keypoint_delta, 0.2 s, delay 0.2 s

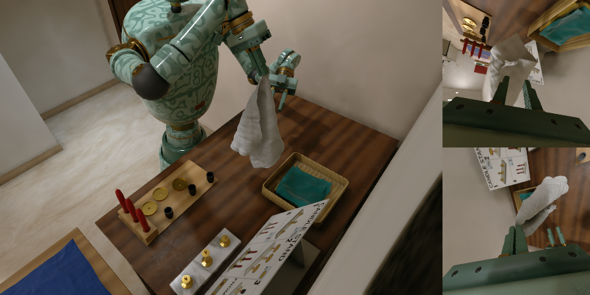R 105 406 683, 44 84 -32, -61 54 57, 2. L 181 630 811, -33 42 -85, 93 1 -36, 30. Base. Camera 897, -2 72 69, 100 2 0

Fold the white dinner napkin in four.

R501501501500496493498501502 L495502497507501498506501495
